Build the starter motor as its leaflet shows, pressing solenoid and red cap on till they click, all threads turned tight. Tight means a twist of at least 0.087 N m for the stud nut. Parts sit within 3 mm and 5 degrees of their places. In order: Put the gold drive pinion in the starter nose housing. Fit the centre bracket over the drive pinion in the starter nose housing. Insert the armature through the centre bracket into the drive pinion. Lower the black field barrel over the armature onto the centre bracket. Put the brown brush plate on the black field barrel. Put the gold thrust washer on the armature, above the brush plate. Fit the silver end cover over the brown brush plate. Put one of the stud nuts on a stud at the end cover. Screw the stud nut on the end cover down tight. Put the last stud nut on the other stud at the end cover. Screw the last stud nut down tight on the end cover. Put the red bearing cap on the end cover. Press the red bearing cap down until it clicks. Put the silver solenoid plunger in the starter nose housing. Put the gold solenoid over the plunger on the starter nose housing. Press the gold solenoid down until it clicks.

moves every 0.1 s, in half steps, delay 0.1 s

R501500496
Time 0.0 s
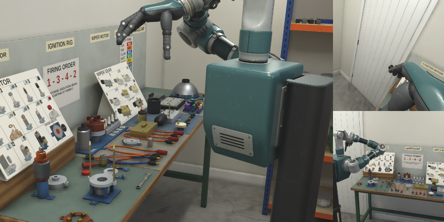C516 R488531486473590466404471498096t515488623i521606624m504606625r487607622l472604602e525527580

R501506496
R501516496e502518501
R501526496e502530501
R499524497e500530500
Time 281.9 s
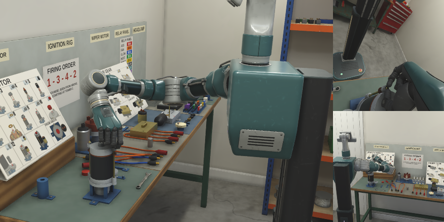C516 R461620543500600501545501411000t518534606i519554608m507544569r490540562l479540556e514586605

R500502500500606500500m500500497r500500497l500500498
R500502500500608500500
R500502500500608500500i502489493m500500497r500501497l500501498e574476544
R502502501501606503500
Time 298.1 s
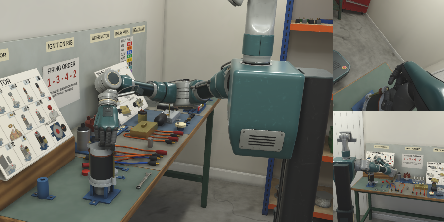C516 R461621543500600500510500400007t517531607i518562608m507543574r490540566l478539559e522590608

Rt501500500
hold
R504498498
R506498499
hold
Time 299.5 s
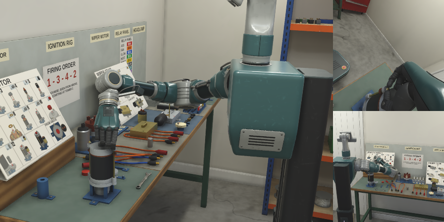C516 R461621543500600500510500401002t517531606i519554608m507543574r490540566l478539559e523590609

Rt501505498i501498498m500500498r500500498l501500498
R500500500501522498500t501506498m500500497
R500500500503558499500i501496498m500500497r500500497l500500498
R502500501502586501500m500500497l500500498
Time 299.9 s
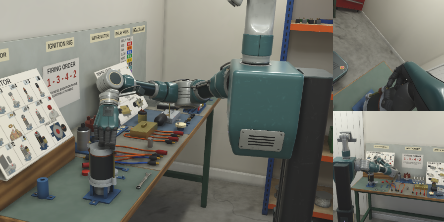C516 R461621544501600501492501400000t518534606i519555608m507543572r490540564l479540558e526589611

R502500501501596503500i500495497m500500497r500501498l500500498
R502500501499598502500t500505498i500494497m500500497r500501498l500501498
R502502501499598502500i501493496r500501498l500501498
R503502499500596500500t501506497m500501498r499501498
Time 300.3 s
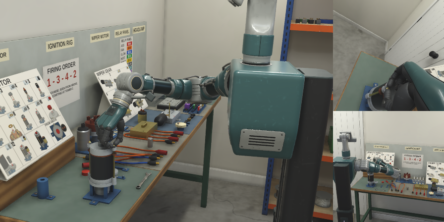C516 R461620544500600499430500429000t517534606i519555608m507543568r490541561l478540555e537587616

R503502499502596501500t501507497i502492495m500501498r499501498l500500498
R503500499501578503500
R501500498499540502500t501508496i502491494m500500498r500501498
R501500496500512500500
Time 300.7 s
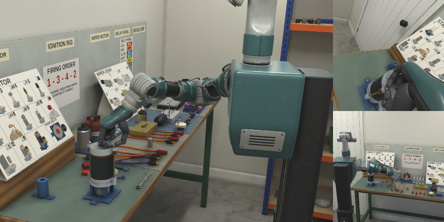C516 R461620545499600499404499473000t517534606i520555608m507544566r490542559l478540553e537589615

Rt501509495i501490493m500500498r500501498l500501499
hold
R501500498
R501500498500500500500
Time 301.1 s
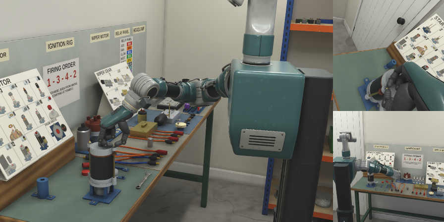C516 R461620545499600499404499474000t517534606i519555608m507544564r490543557l478541552e536590615

Rt502510495i502489493m500501499r500500499l501500499
hold
hold
hold
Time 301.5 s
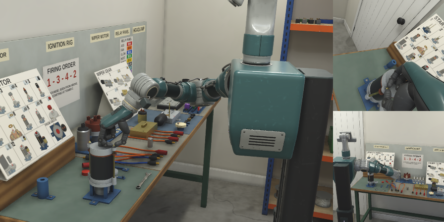C516 R461620545499600498404499474001t518534606i519554608m507545563r490543557l479541551e537589615

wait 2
Rt501507496i502492495
Rt500502499i500498499
Rt500499500i500501500
Rt500498500i499502500
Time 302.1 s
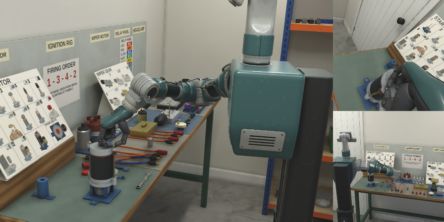C516 R461620545499600499404499474001t518534606i519555608m507545563r490543557l479541551e537589615

Rt500497500i500503500
R502500497t500497500
Rt500496500i499504500
Rt500498500i499505500m500499504r500498502l500499502
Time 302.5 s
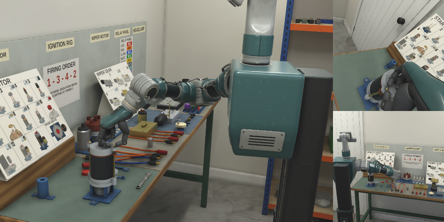C516 R461620545499600499404499474007t518530606i519558608m507545563r490543557l479541551e537590615

Rt500501500m500498507r500498504l500498505
Rm500498508l500499504
R502498497501498498500m499500506r500499506
R502498497501492498500m499500504l500500502
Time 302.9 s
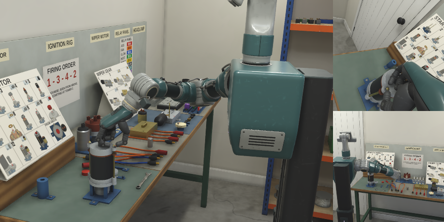C516 R461620545499600499404499473007t518531606i518562608m507543572r490540561l478540555e536589615

R501498496500480500500r500500504
R501498496500446500500r500500502
R501498496500416500500l501500502
R501498496500400500500r500500501
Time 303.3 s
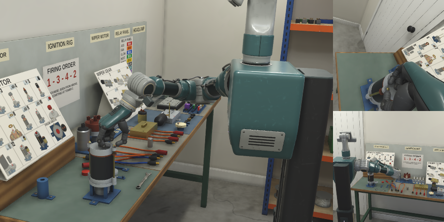C516 R461620544500600500419500441007t518531606i518562608m506543573r490540565l478540557e537587617

R500498493500396500500
R501498491498396499500l500500501
R503498492498396499500
R505500493498396499500
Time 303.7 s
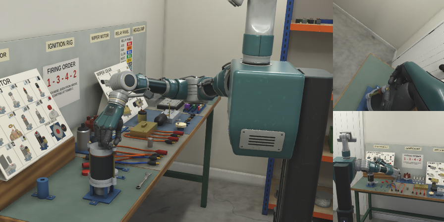C516 R461620544501600501481501402007t518531606i518562608m506543573r490540566l478540559e528588613

R506500495500394500500
R506500495500396500500
R505500496500406500500
R504500498500442500500
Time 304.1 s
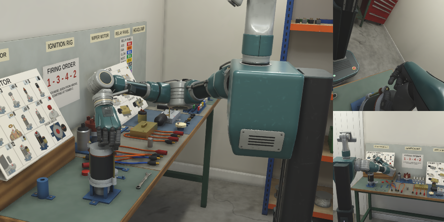C516 R461621543500600501551500414007t518531606i518562608m506543573r490540566l478540559e513590603

R504500498500478500500
hold
R503500499
Rt499503500i500496500
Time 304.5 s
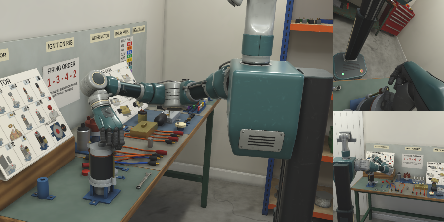C516 R462621543500600500559500420007t518531606i518562608m506543573r490540566l478540559e512590601

Rt500505500i501495500
Ri501495500
Rt500498500i501494500
Ri500495500
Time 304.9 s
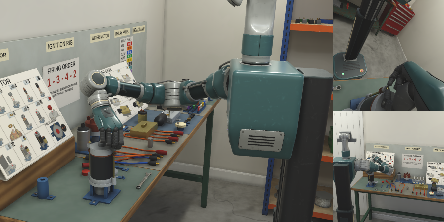C516 R461621543500600501559500419001t517534607i519557608m506543574r490540566l478540559e511590601

Rt500498500i500495500m500500501
Rt500502499i500498498
Rt501507497i501495496m500500498r500500498l501500498
Rt501511495i502492494m500500497r500500497
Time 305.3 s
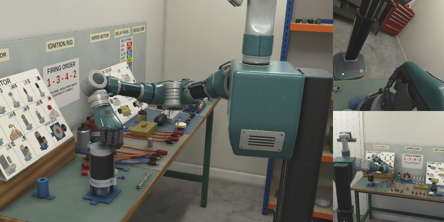C516 R462621543500600501559500419000t517533606i519555608m506543574r490540566l479540559e511590601

Ri502490494m500500497l501500497
R502500497502510501500t501510495i502488493m500500497r500500497
R503500499502548501500m500500497r500500497l500500498
R500502500502584501500m500500497r500500497l500500498e563496546
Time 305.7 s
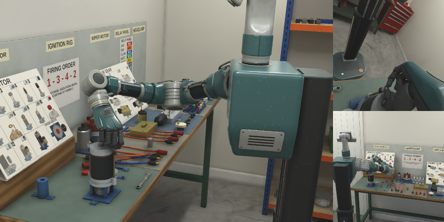C516 R461621543500600501547501412000t518534606i520555608m506543569r490540562l479540556e514590603

R502502501500604500500m500500497r500500497l500500498
R502502501500608500500
R502502501500608500500i501489493m500500497r500501497l500501498
R502502501501606503500
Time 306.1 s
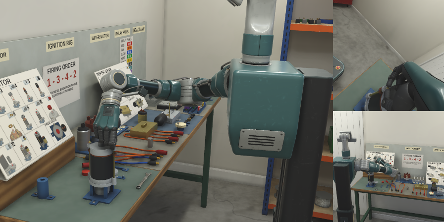C516 R461621544501600501474501403000t518534606i520555608m506543566r490540559l479540553e530588613

R502502501501604503500
R502502501499602502500m500501498r500501499l500501499e541508511
R503502499499602502500
R503500499501598503500e502530489
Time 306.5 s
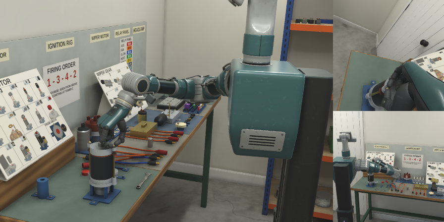C516 R461620545500600499416500446000t518535606i519555608m506544563r490541557l478541552e538588616

R503500499501566503500m500501499r499501499l500501499
R501500498499528502500
R499500497500506500500
hold
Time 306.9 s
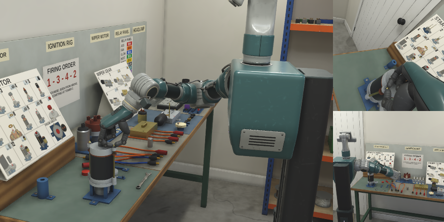C516 R461620545499600499404499473000t518534606i519555608m506545562r490542556l478542551e537591615

hold
Rt500508496i502490494r500501500
R501500498t500503499i501496498
R501498498500494500500t500499500i500501500r500499500
R501498496500482500500r500499500
R501498496501450498500t500498500i500503500
